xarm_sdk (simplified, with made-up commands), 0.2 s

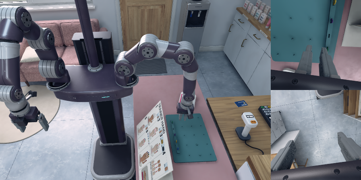R 342 -230 409, 0 0 -100, 0 100 0, 94. L 126 528 129, -1 -1 -100, -14 -99 1, 20. Base. Camera 834 220 1105, -71 1 -70, 4 100 -3
right.set_servo_cartesian([342.0, -230.0, 409.2, -179.9, -0.1, -180.0])
right.set_gripper_position(850)
left.set_servo_cartesian([126.1, 527.9, 128.9, 179.5, 0.6, -8.0])
left.set_gripper_position(180)
base.move(0.0, 0.0, 0.0)

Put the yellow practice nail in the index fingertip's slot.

right.set_servo_cartesian([342.0, -230.1, 409.1, -180.0, -0.1, -180.0])
left.set_servo_cartesian([175.4, 505.9, 104.8, 179.7, 0.0, -4.0])
base.move(0.0, 0.1, 0.0)
